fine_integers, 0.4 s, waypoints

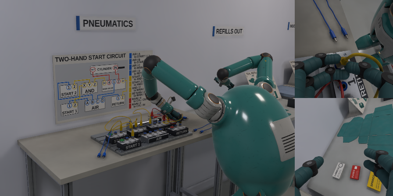R 454 -388 1075, 48 -75 -45, -87 -35 -35, 71, tips 0 -45 144, 12 43 145, -12 43 145. L 377 96 928, -44 -60 -67, -90 31 31, 0, tips 0 10 130, 12 -13 133, -12 2 126. Base. Camera -859 1369 1489, 75 -62 -24, -63 -77 2
45387,-38825,107516,18735,-15703,14326,7065,0,-4468,14377,1152,4305,14547,-1151,4310,14533,37682,9615,92828,14694,-17979,2548,0,0,968,12958,1151,-1260,13256,-1152,172,12597,0,0,0

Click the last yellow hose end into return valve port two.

45416,-38813,107514,18734,-15702,14324,7078,0,-4448,14378,1152,4282,14571,-1151,4356,14573,37751,9666,91847,14719,-17983,2553,0,0,-909,11450,1151,1045,11850,-1152,748,12175,-2,-1,0
